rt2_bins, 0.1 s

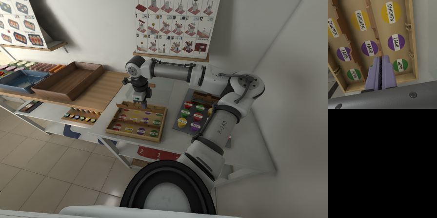R 638 133 99, 0 0 -100, 99 -13 0, 3. Base. Camera 248 5 533, 65 4 -76, 6 -100 0

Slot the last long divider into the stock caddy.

0 128 128 126 126 128 128 255 128 128 128
